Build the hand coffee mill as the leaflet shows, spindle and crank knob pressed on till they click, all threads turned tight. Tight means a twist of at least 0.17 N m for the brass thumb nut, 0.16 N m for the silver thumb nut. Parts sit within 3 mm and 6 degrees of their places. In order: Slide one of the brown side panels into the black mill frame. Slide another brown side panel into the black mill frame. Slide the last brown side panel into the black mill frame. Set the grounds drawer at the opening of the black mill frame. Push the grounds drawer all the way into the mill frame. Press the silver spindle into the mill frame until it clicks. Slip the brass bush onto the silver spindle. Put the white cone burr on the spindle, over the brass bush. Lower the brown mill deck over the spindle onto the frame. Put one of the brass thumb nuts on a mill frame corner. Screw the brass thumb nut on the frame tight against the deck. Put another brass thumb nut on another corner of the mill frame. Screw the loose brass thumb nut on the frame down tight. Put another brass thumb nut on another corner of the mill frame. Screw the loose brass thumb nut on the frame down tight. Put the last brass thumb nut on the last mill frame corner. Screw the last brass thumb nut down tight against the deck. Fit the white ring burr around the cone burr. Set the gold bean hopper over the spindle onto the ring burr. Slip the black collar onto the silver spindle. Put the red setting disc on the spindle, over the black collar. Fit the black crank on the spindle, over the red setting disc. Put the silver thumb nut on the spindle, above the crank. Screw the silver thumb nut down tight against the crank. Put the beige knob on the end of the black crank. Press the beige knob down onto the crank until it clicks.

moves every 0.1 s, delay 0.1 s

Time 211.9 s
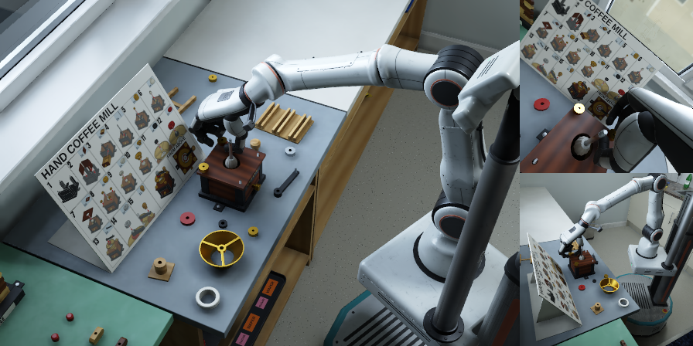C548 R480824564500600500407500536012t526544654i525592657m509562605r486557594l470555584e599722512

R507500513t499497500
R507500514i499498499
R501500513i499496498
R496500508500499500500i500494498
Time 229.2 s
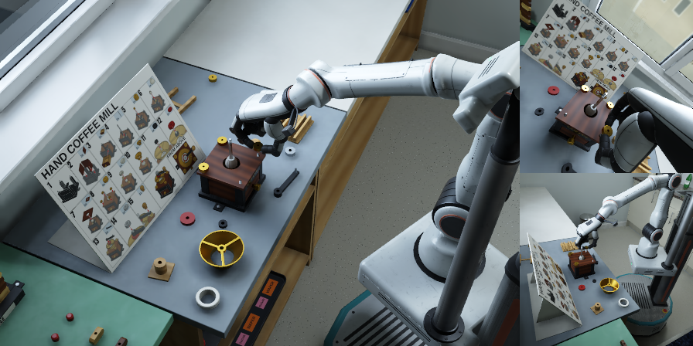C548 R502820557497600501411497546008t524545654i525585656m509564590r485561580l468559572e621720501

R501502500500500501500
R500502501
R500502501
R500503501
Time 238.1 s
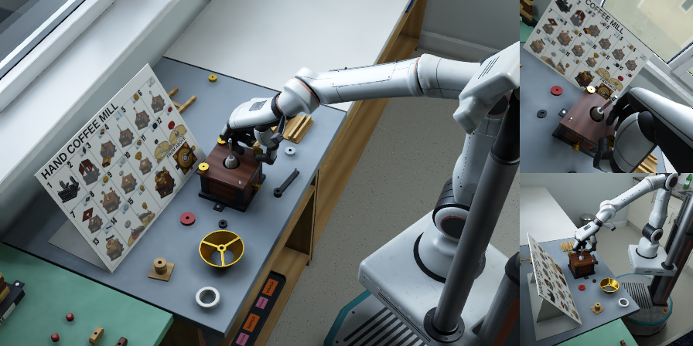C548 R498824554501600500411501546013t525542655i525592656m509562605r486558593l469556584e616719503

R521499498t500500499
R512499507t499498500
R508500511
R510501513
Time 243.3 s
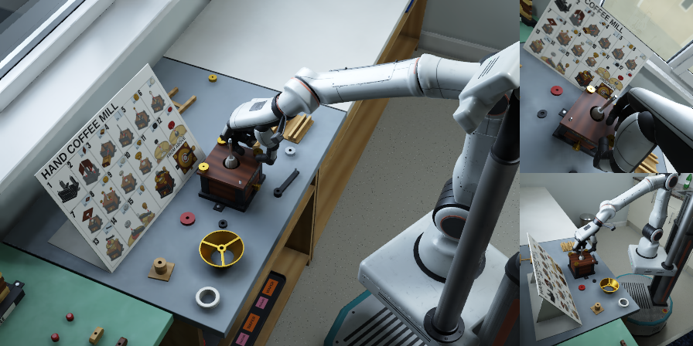C548 R498824554501600499411501546014t525542654i525592657m509562605r486558593l469556584e616719503

R520499498t499500500
R512500507t499498501
R508500511
R510500512
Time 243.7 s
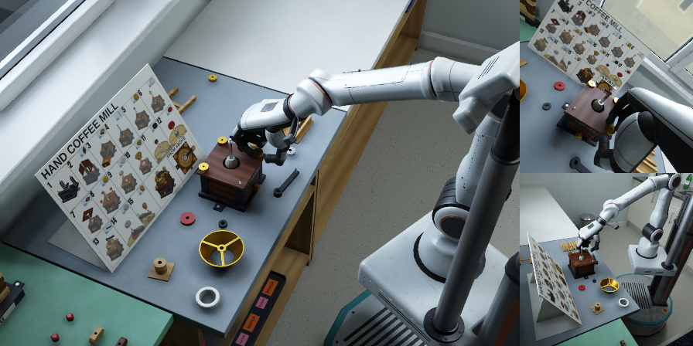C548 R504824556500600500411500546016t525542655i524595657m509562605r486558593l469556584e620720501

R512500510500500500500i500496499
R511501509
R497500510i501494498
R482500510i501494498
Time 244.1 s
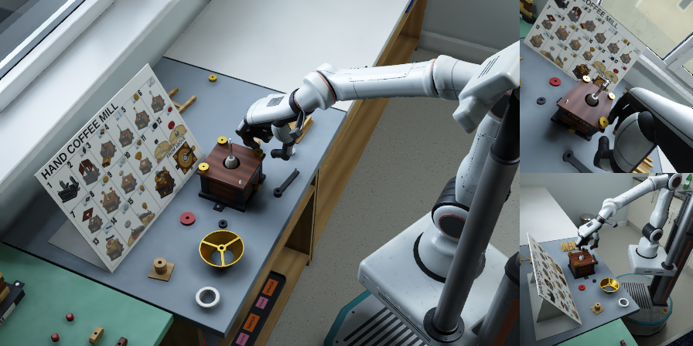C548 R506824560500600500411500546015t525541655i524592657m509562605r486558593l469556584e619720502

R481500503i500498499
R489500493i500501500
R493498488
R492499487
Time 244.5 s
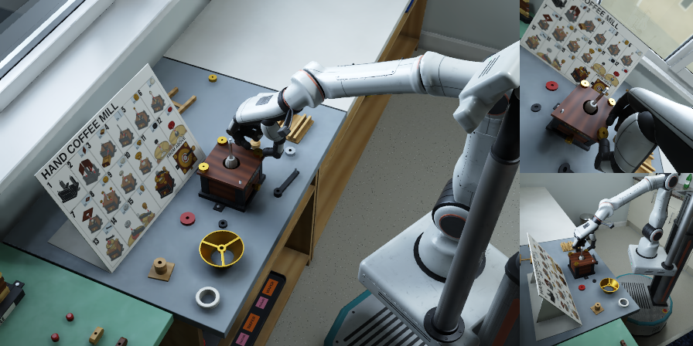C548 R500824559501600499411501546018t522537656i525591656m509562605r486558593l469556584e615719504

R490499490t503505498
R491499492
R506499491t502506498
R521500491t501505499
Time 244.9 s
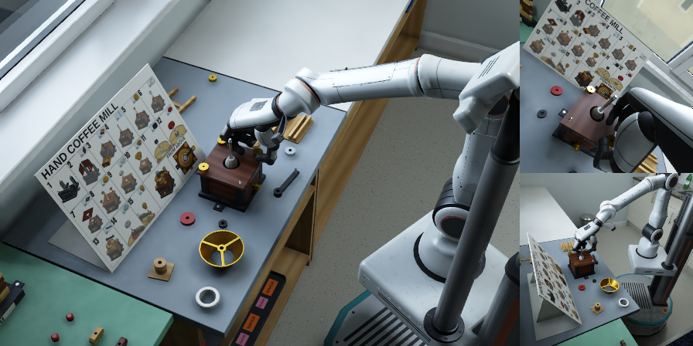C548 R498824554501600500411501546014t525542654i525592656m509562605r486558593l469556584e616719503

R520499498t500501500
R512499507t499498501
R508500512
R510500513
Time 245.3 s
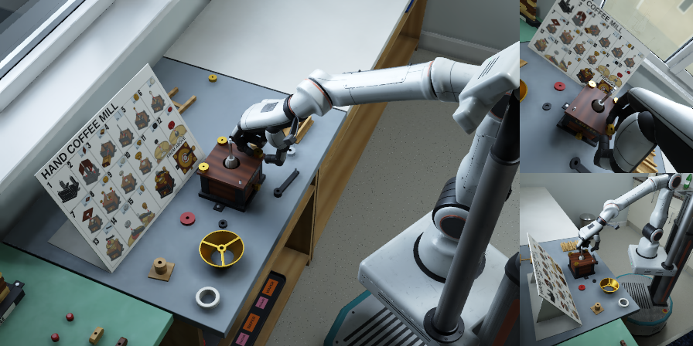C548 R504824556500600500411500546016t525542655i525595657m509562605r486558593l469556584e620720501

R512500510
R511500508i500495499
R497500510i500494499
R482500511i500494499
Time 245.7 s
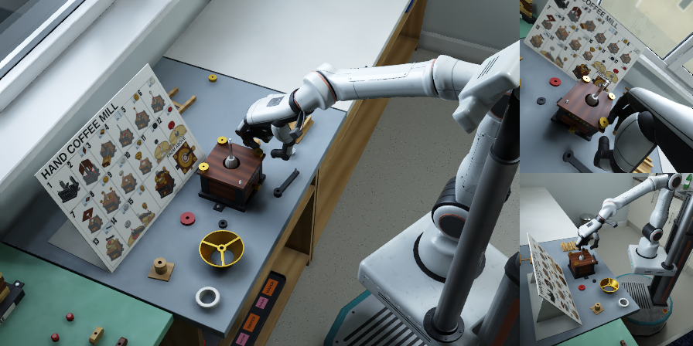C548 R506824560500600500411500546015t525541655i524592657m509562605r486558593l469556584e619720502

R481500503i500498500
R489500493i500501500
R493499488i500502500
R492499487
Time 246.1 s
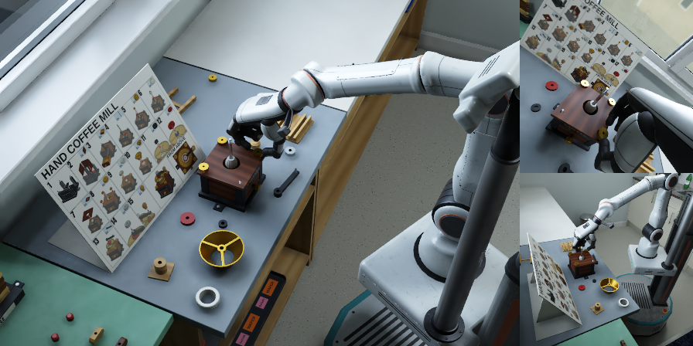C548 R500824559501600499411501546018t522537656i525591657m509562605r486558593l469556584e615719504

R490499490t503505499
R491499492t503506498
R505499491t502507498
R520499489
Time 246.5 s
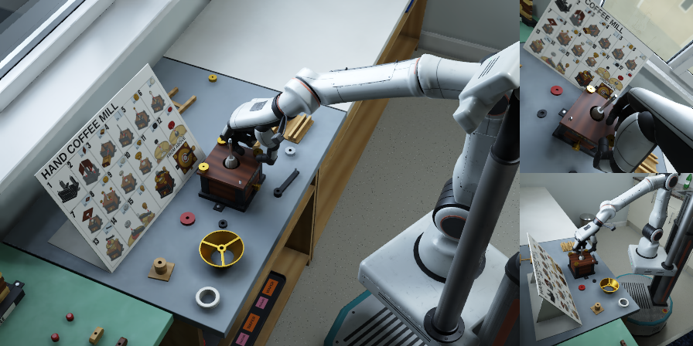C548 R498824554500600500411501546014t525542654i525592657m509562605r486558593l469556584e616719503

R518499493t499500500
R507500498
R501500500t499498501
hold
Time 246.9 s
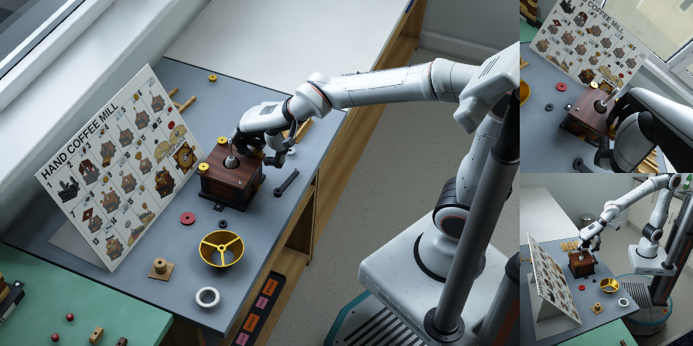C548 R503824553500600500411500546014t525542654i525592657m509562605r486558593l469556584e620720501

hold
hold
R503500505
R506500510
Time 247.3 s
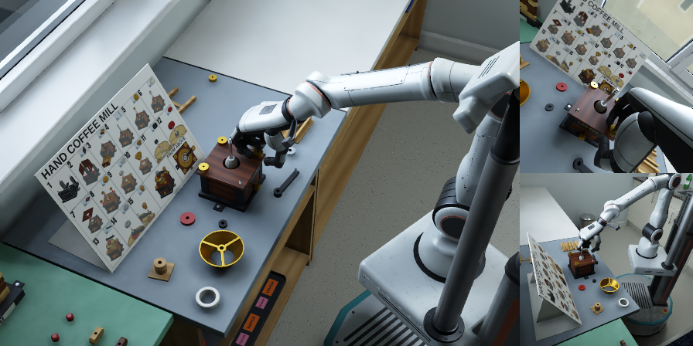C548 R503824553500600500411500546014t524542655i525592657m509562605r486558593l469556584e620720501

R508499512
R510499513
R513500512i499497499
R512501509i500495499
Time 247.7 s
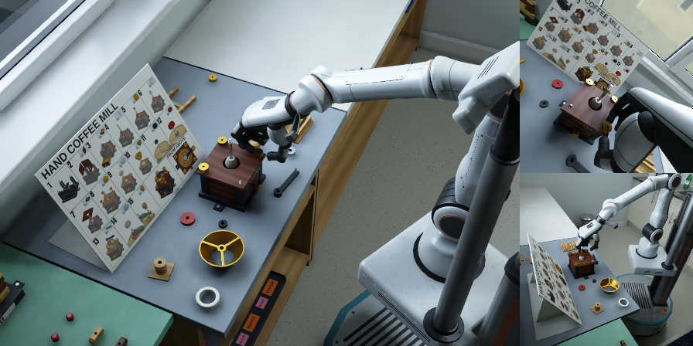C548 R506824558500600500411500545017t524541655i524597658m509562605r486558593l469556584e620720501

R497500509i500494498
R482500511i501494498
R482500503i500498499
R490500493i500501500
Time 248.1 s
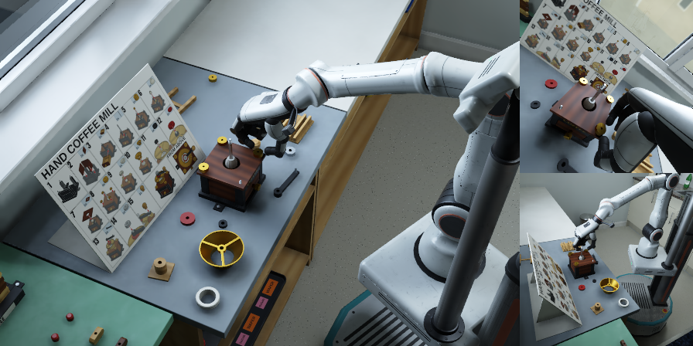C548 R501825561501600499411501546015t523540655i525591656m509562605r486558593l469556584e615719504

R493498488
R492499487t503502499
R490499489t506505498
R491499492
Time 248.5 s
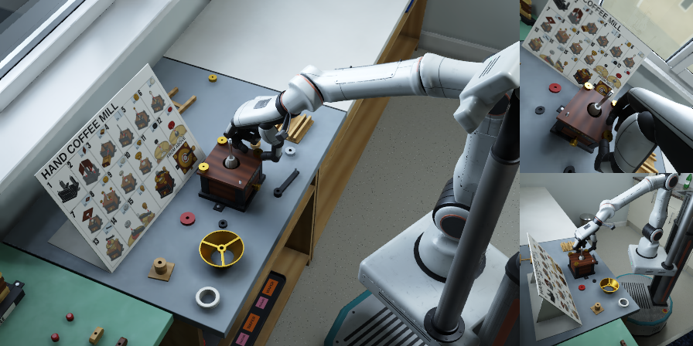C548 R498824556500600500411501546019t524537656i525592656m509562605r486558593l469556584e615720504

R505499491t503507498
R521499490
R521498497t499500500
R512499507t498498501
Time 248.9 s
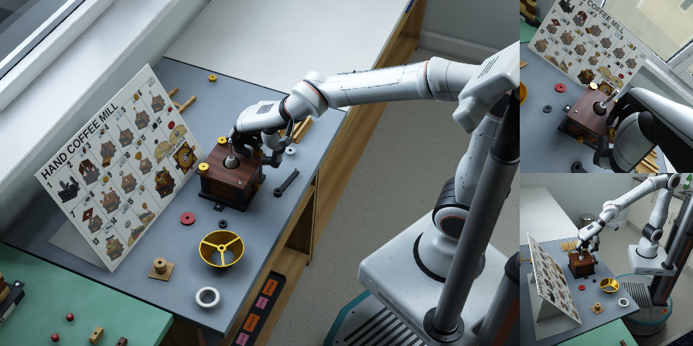C548 R503824553500600500411500546013t526543654i525593656m509562605r486558593l469556584e620720501

R508501512i500499500
R509500513
R504500513i500496500
R497500510500500500500i500494499
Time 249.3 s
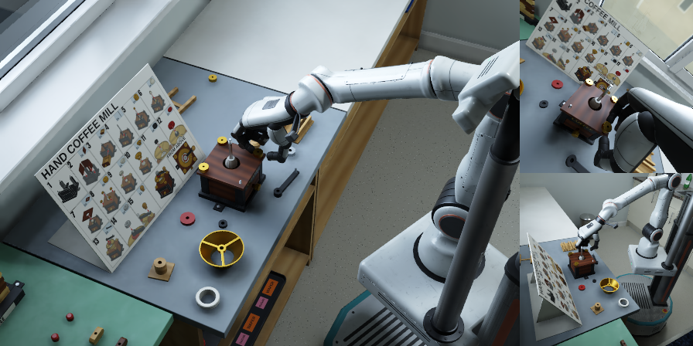C548 R504824558500600500411500546016t525541655i524594657m509562605r486558593l469556584e619720502

R493500501500494500500i500496499
R494500494500488500500i500500499
R497499494500486500500i500501500
R499499498500487500500
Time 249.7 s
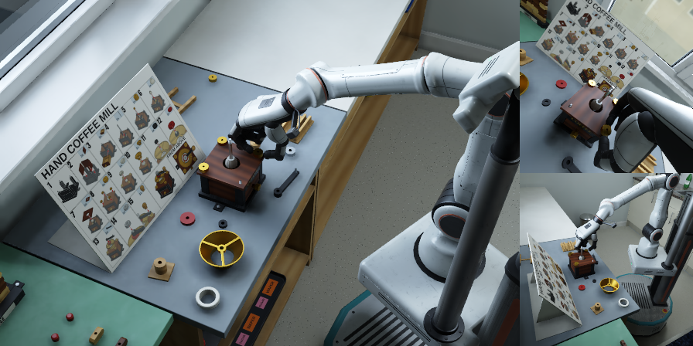C548 R502824557501600500405501532014t525541655i525592656m509562605r486558593l469556584e616719503

R500499500500492501500
hold
hold
Rt500503500i500497500
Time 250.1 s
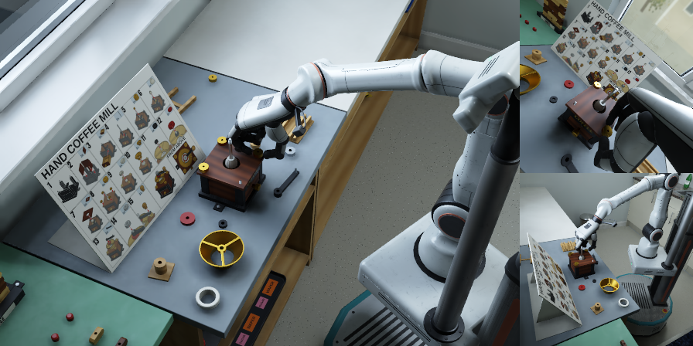C548 R502824557500600500403500525014t524541655i525592657m509562605r486558593l469556584e616719504

Rt500505500i501495500
Ri501495500
Rt500499500i501495500
Ri500499499
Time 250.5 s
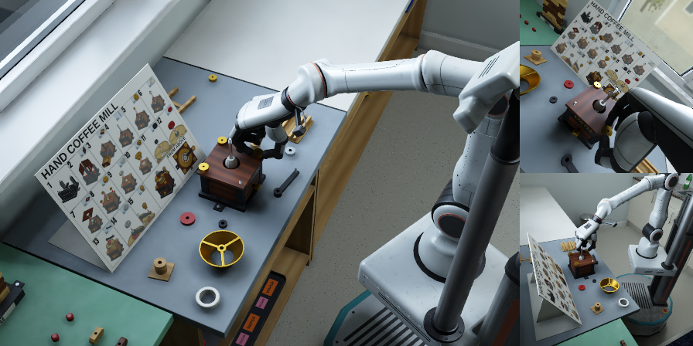C548 R502824557500600500403500525010t524544655i525587657m509562605r486558593l469556584e616719504

Rt501508496i501492496m500500498r500500498l501500498
Rt502518492i503484491m500499495r500500496l501501496
Rt502523489i504478488r500500496
R501499500500501500500t502521490m500500495r500500496l501501496
R502499501500507500500t502522490i504478488m500500495r500500496l501501497
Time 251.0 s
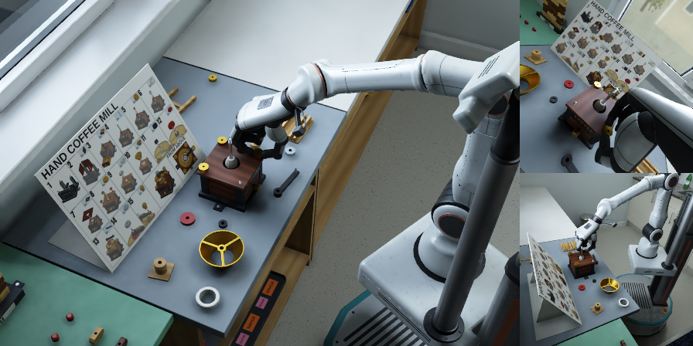C548 R502825557500600500403500526005t525547653i525585655m509561600r486558589l470557580e616720504

R502498501500514500500m500500496r500501496l501501497
R502498501500517500500m500500496r500501496l500501497
R502499501500518500500m500500496r500501496l500501497
R502499501500518500500m500500496r500501496l500501497
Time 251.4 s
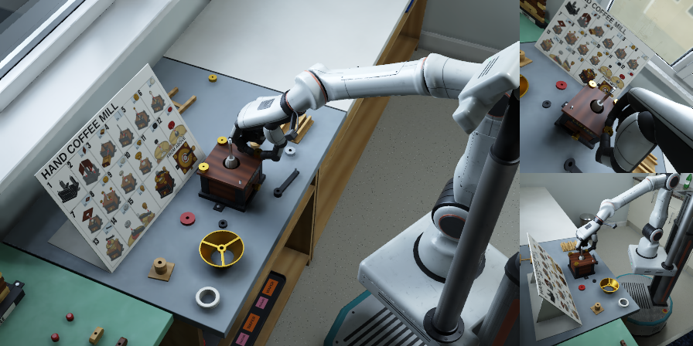C548 R502825557500600499411501545004t524548653i526584655m509561594r486558584l470558576e618719503

R503498501500518500500m500501497r500501496l500501497
R503498502500519500500
R503499502501519500500m500502498r499502498
R504498502501519500500
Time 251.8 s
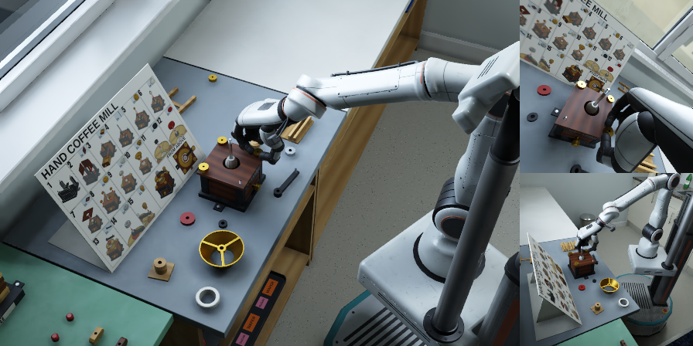C548 R501825557500600499426501567004t523548653i526584655m509563591r486559580l469560573e617719503

R504498502500518500500
R504498502500512500500
hold
hold
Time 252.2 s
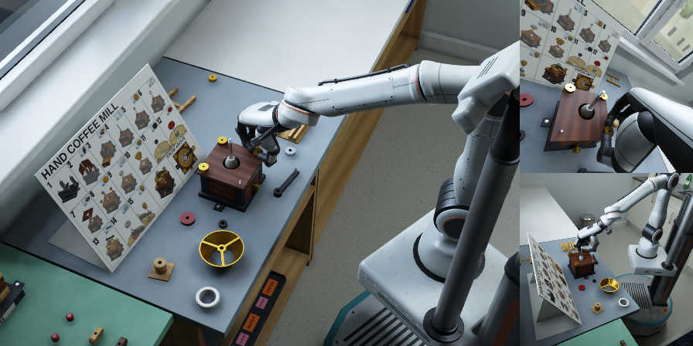C548 R501825557500600500441500581005t522548653i527584656m509564589r486560580l469560572e616719503

R501499500500500500500
hold
Rt506521490
hold
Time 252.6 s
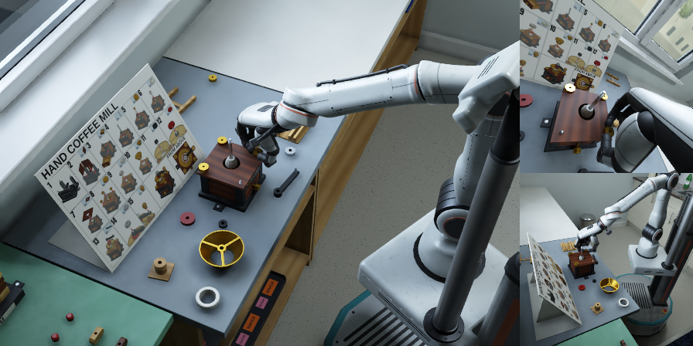C548 R501825557500600500441500581004t523548653i527584655m509564589r486561580l469560572e615719504

R501499500500500500500
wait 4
R501499500500500500500
hold
hold
